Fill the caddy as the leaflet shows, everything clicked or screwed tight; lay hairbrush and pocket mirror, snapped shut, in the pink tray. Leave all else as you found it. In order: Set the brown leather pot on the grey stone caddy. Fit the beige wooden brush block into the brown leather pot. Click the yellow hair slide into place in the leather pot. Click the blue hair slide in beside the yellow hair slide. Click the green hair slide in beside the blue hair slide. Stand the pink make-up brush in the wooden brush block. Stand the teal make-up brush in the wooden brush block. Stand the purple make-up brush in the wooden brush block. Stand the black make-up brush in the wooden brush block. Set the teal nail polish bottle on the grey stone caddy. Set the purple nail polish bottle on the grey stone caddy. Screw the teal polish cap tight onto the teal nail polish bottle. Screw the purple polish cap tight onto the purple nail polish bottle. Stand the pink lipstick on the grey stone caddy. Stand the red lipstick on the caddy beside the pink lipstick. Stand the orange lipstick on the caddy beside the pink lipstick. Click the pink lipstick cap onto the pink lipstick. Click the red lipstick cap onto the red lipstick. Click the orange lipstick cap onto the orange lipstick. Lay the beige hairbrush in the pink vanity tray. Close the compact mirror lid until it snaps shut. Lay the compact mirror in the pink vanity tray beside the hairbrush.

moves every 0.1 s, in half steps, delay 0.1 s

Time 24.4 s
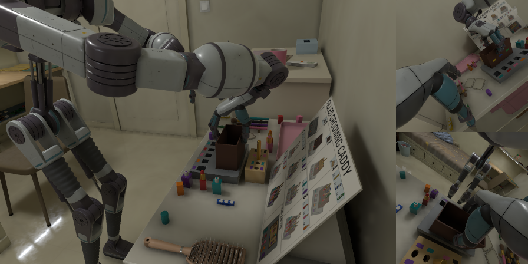C526 R520607451500600500405500531064t522515653i530599654m506599654e452530398 L502595521520597490414522546119t522514652i530370654m506370654e426548648

hold
hold
R500508500
R500516500
R498520501
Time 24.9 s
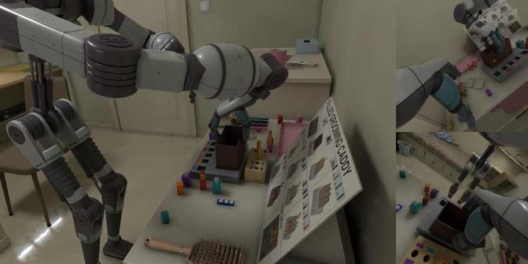C526 R520608451500600500405500531064t522515653i530599654m506599654e452531399 L502595521520597490414522546119t522514652i530370654m506370654e426548648

R500516500
R500508500
R500502500
hold
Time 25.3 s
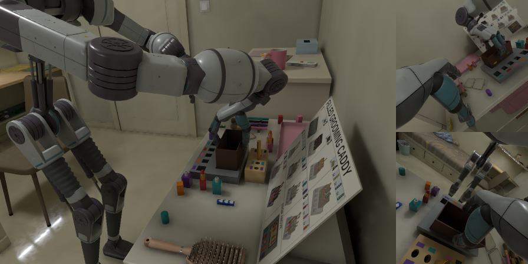C526 R520611451500600500405500531064t522515653i530599654m506599654e452533400 L502595521520597490414522546119t522514652i530370654m506370654e426548648

hold
Rt500515499i499491499m501494499
Rt499500500i500499500m500499500
Rt500499500i500501500m500501500
hold
Rt500501500i500501500m500501500
Rt500499500i500501500m500501500
Rt500496500i500505500m500505500
Rt500492500i500509500m500509500
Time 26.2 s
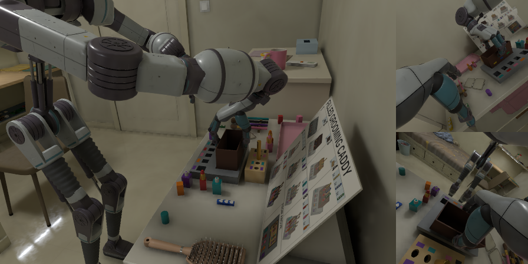C526 R520611451500600500405500531070t522512653i530601654m506602654e452533400 L502595521520597490414522546119t522514652i530370654m506370654e426548648

Rt500495500i500507500m500507500
Rt500498500m500503500
hold
hold
Rt500501500
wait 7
R500494500
R500482500
